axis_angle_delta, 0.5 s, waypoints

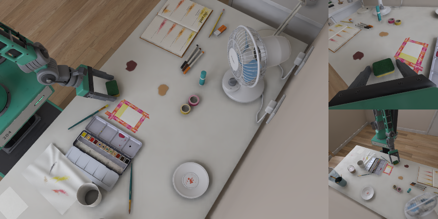R 344 321 26, 52 50 -69, 69 -72 0, 86. Camera 863 -43 1121, -24 34 -91, 83 56 -1

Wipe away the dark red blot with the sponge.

position: 0.0 0.0 0.0; rotation: -0.64 0.37 0.67 0.7; gripper: 3.8
